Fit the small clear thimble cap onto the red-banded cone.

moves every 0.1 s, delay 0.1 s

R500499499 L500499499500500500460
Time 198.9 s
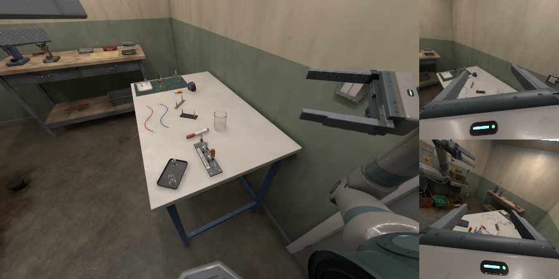C544 R556538335410507543539472587128e618618308 L432507341536507593590470468128e356568286

L501506503499501501460
L503516510498502503460
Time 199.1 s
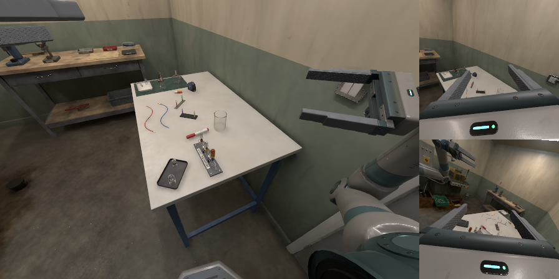C544 R556538335410507543539472588128e618618308 L432507341536507593590470468096e356568286

L507531517496504505460
L509543522494505507475e505531497
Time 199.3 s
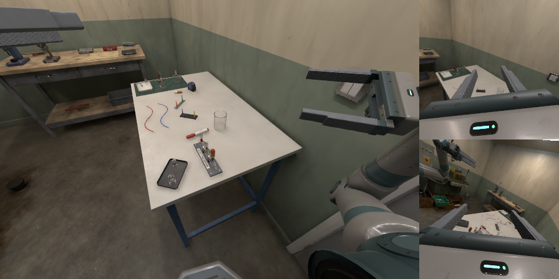C544 R556538335410507543539472588128e618618309 L432510343537509593590471467057e356570286

L512554523493506509500e506534495
L513561521492506510500e506535493
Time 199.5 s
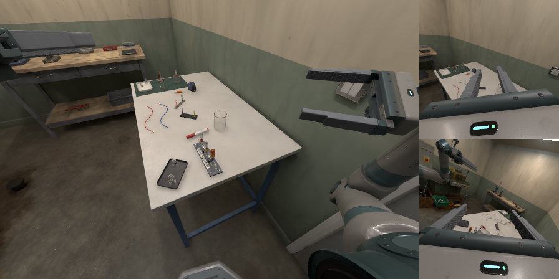C544 R556538335410507543539472588128e618618308 L434518347539514591590474465046e357574285

L514565516492507511500e504535489
L514567510492507510500e505534487
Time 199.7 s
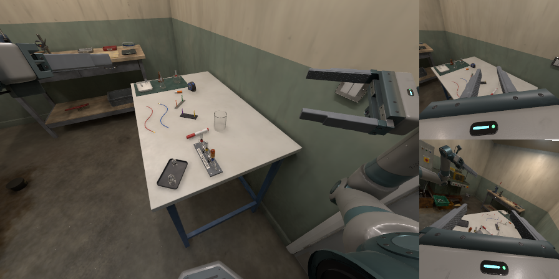C544 R556538335410507543539472588128e618618308 L437529351541521589590478463046e358580284

L514569504491507510500e503532485
L514570500491507510500e503530484
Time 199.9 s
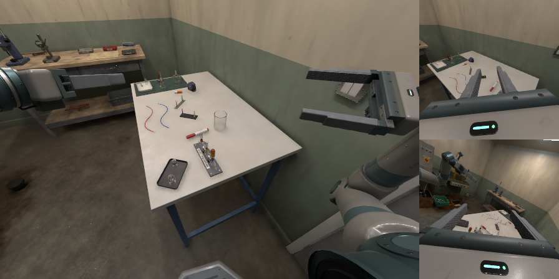C544 R556538335410507543539472588128e618618308 L439541353544528586590481460046e358586282

L514569496491507511500e501528483
L514569492492507511500e502526482
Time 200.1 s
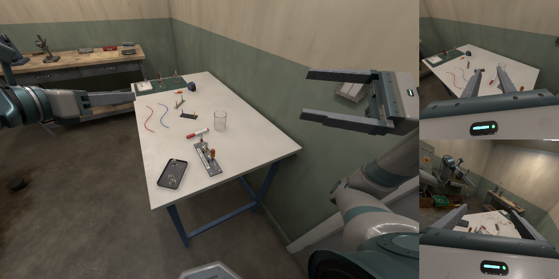C544 R556538335410507543539472588128e618618308 L442553353545535582589485457046e359592279

L514569490492507511500e502525482
L514569488491507510500e503524483
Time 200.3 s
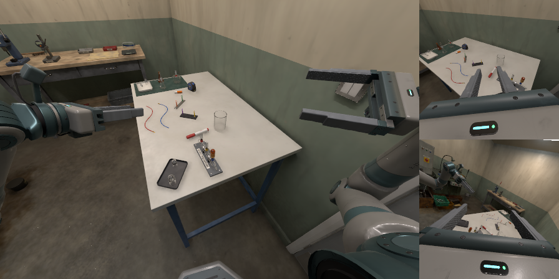C544 R556538335410507543539472588128e618618308 L444565352546542578588488454046e359596276

L514568488491507510500e504523485
L514568488491507510500e506522487
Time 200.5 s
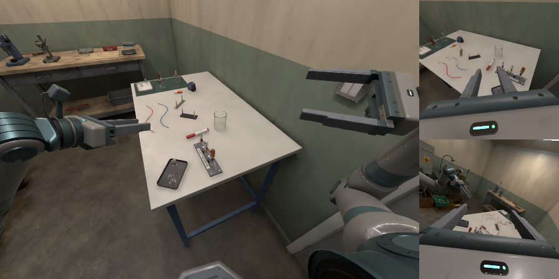C544 R556538335410507543539472588128e618618308 L447577350546548574587491451046e360601273

L515569489491507511500e508522490
L515569491491507511500e510522492
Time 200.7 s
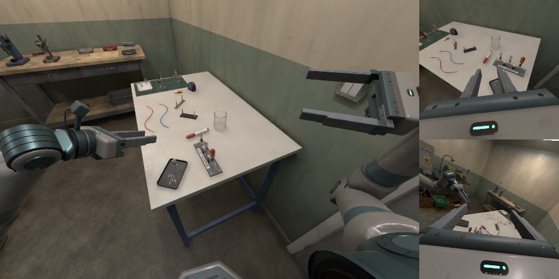C544 R556538335410507543539472588128e618618308 L449589349546555570585494448046e360604270

L514565495492507510500e512520495
L513558498493506509500e512518498
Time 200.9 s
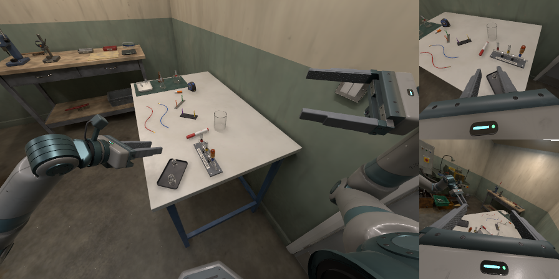C544 R556538335410507543539472588128e618618308 L452601347545561565583497445046e362608269

L511547501494505508500e512514502
L509536502495504506500e511510504
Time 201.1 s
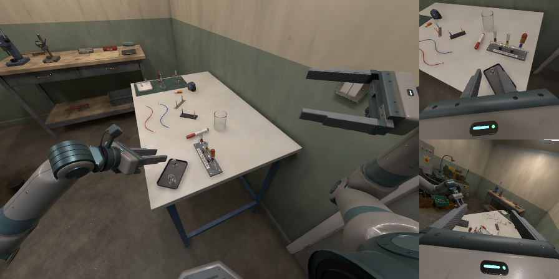C544 R556538335410507543539472588128e618618308 L454611347544566560581499442046e364612268

L505522502
L502511501498501502500
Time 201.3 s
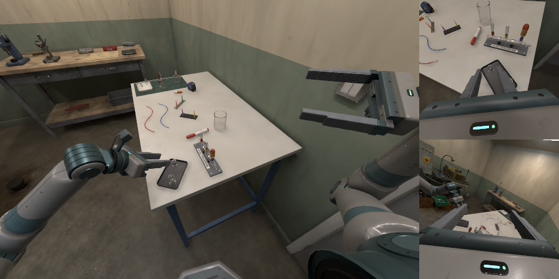C544 R556539335410507543539472588128e618618308 L456618348543570557580500440046e366614268

R499499498
hold
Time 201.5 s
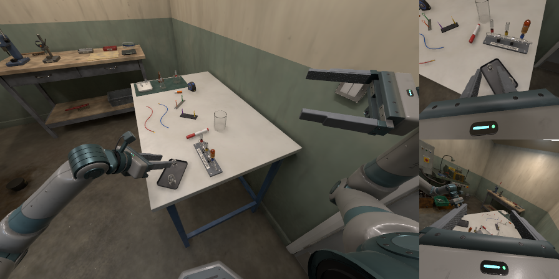C544 R556539335410507543539472588128e618618308 L456620348543571556580500440046e367615268

hold
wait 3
L499498498
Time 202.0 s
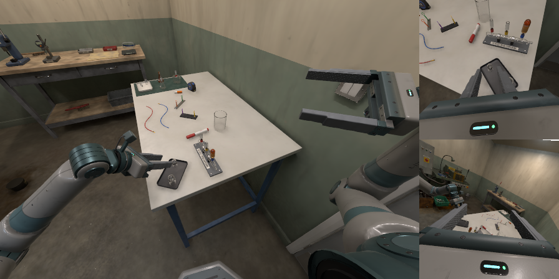C544 R556539335410507543539472588128e618618308 L456620348543571556580500440046e367614269

hold
hold
hold
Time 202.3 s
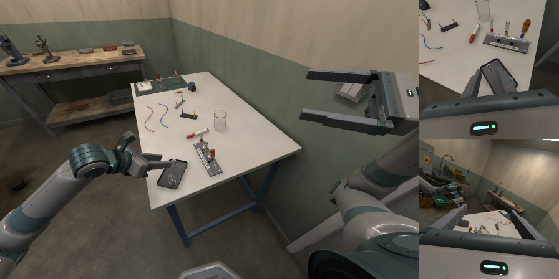C544 R556539335410507543539472588128e618618308 L456619348543571556580500440046e367614269

L506509506
L512519514
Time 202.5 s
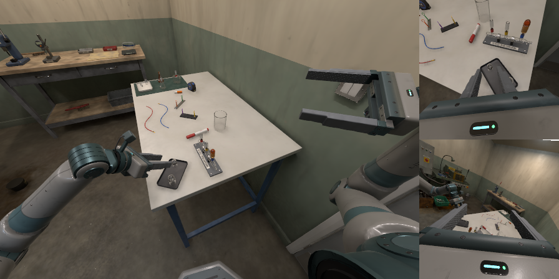C544 R556539335410507543539472588128e618618308 L456619348543571556580500440046e367614269

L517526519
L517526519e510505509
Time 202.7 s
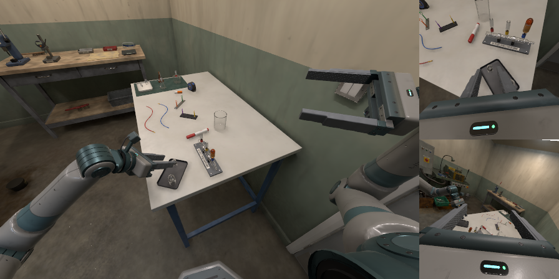C544 R556539335410507543539472588128e618618308 L458623351543571556580500439046e369616270

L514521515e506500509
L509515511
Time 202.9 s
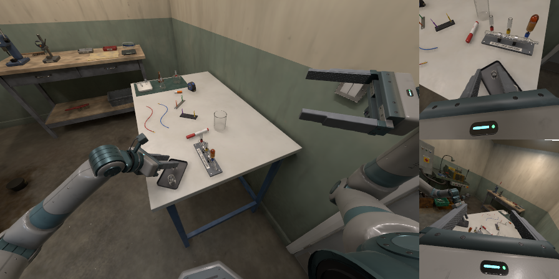C544 R556539335410507543539472588128e618618308 L461628354543571556580500439046e371618271

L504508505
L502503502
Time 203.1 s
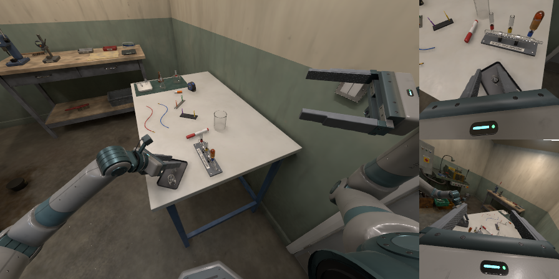C544 R556538335410507543539472588128e618618308 L463630356543571556580500440046e372617272

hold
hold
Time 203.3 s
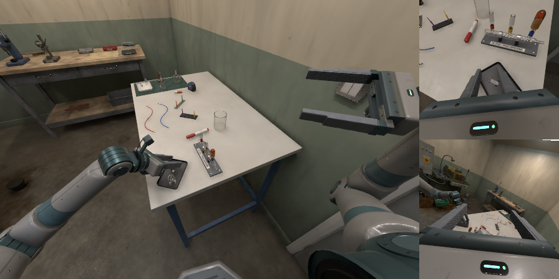C544 R556538335410507543539472588128e618618308 L463631357543571556580500439046e372617273

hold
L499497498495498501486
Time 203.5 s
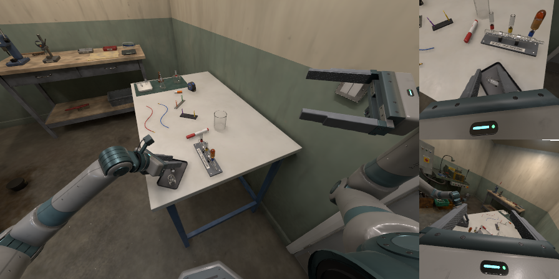C544 R556538335410507543539472588128e618618308 L463631357543571556580500439046e372618273

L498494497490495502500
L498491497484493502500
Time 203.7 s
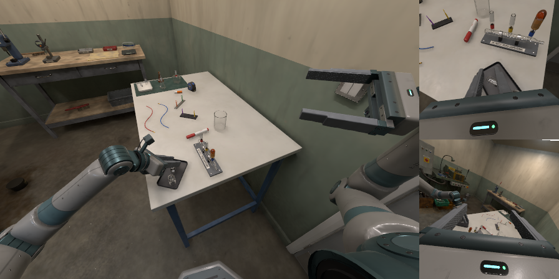C544 R556538335410507543539472588128e618618308 L463631357542573555580499440032e373617273

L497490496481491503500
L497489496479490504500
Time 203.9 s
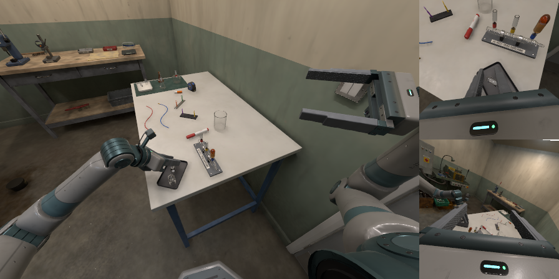C544 R556538335410507543539472588128e618618308 L463629356538578549583494445032e374615278

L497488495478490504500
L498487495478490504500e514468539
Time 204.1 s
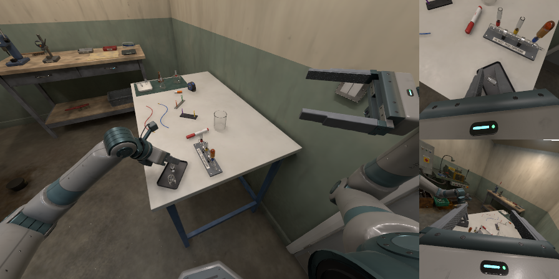C544 R556538335410507543539472588128e618618308 L462628356534585541586489451032e377611284

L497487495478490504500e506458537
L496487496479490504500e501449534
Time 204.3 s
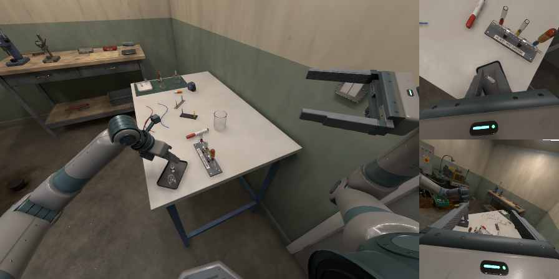C544 R556538335410507543539472588128e618618308 L462626355530590531589485458032e379607291

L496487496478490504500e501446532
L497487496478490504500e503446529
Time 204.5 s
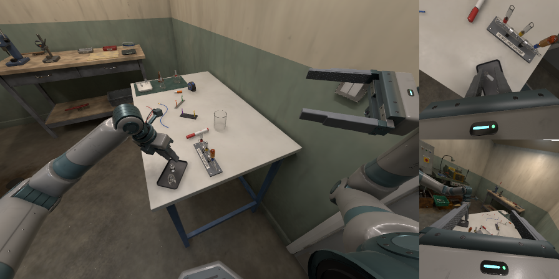C544 R556538335410507543539472588128e618618308 L462624355526594521592483465032e380598297

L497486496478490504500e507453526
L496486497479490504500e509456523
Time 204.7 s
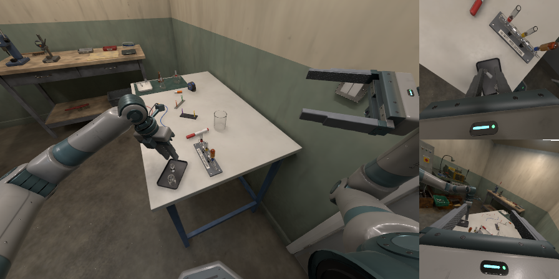C544 R556538335410507543539472587128e618618308 L461622354523597510594481473032e380589302

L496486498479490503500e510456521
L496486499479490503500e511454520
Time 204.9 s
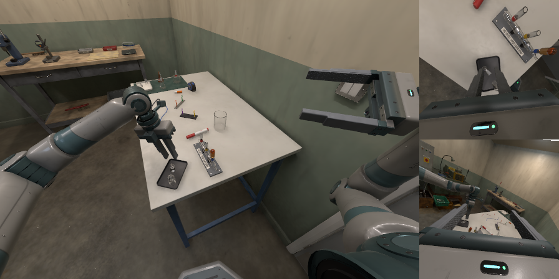C544 R556539335410507543539472587128e618618308 L461620354520598499596480482032e381581306

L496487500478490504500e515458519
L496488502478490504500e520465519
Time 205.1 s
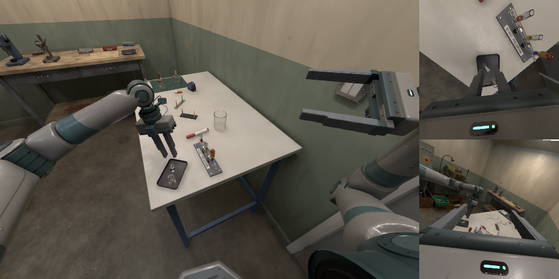C544 R556538335410507543539472588128e618618308 L460617354519597487598480490032e383573310

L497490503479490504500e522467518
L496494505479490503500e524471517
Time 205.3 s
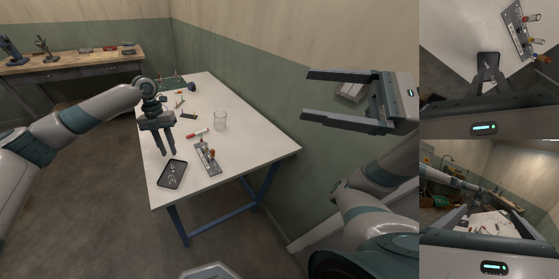C544 R556538335410507543539472587128e618618308 L460616354517595475598482499032e386567313

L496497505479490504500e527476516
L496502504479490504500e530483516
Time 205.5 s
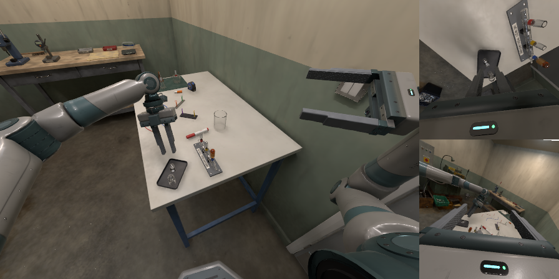C544 R556538335410507543539472587128e618618308 L459615355517592464599484507032e389561316

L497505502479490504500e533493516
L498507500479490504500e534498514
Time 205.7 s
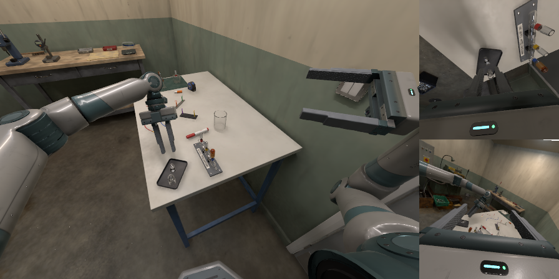C544 R556538335410507543539472587128e619617308 L459615356517587453598488515032e394557318

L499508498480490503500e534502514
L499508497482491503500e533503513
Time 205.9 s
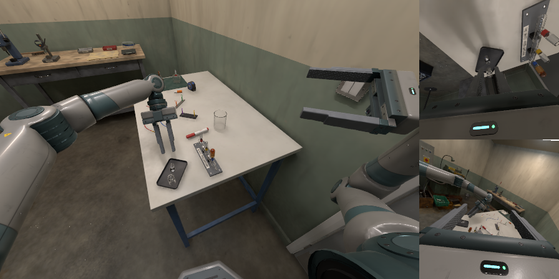C544 R556538335410507543539472588128e619618308 L458616356519580444597493522032e400557321

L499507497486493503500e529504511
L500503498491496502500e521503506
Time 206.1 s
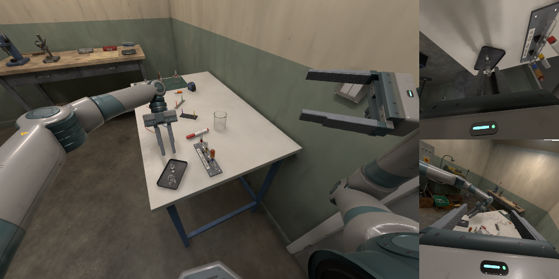C544 R556538334410507543539472588128e618618308 L458618356521574436596497528032e405558323

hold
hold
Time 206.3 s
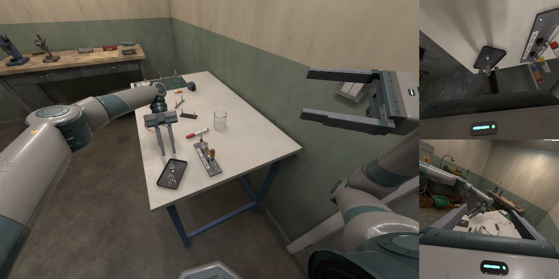C544 R556539334410507543539472588128e618618308 L458619356522571433595500530032e408558324

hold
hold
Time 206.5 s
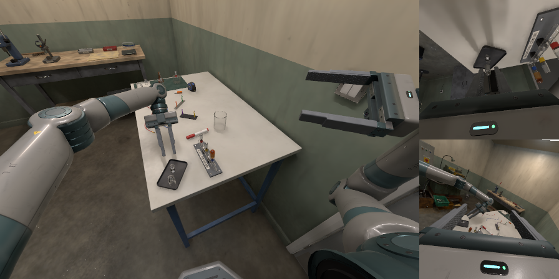C544 R556539334410507543539472588128e618618308 L458620356522570432595500530032e409559324

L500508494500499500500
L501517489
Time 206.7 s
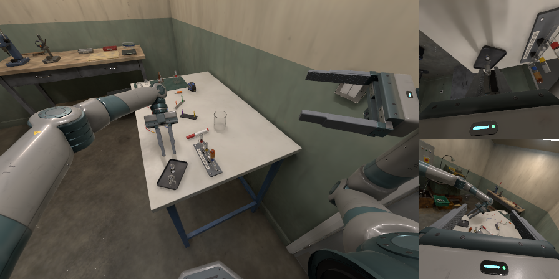C544 R556539334410507543539472588128e618618308 L458620356521571432595500530032e409559324

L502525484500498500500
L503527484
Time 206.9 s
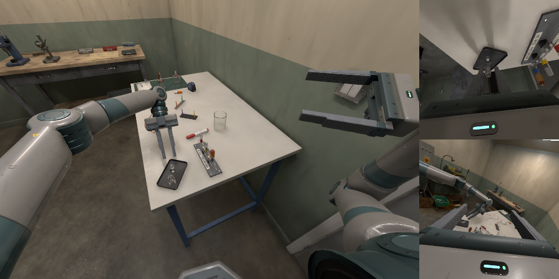C544 R556539334410507543539472588128e618618308 L459623354522570432595500531032e408560324

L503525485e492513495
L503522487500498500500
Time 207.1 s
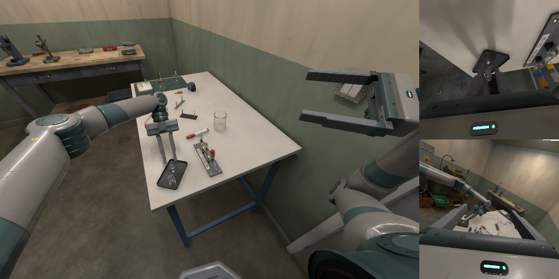C544 R556539334410507543539472588128e618618308 L459628351523571433595500532032e406563322

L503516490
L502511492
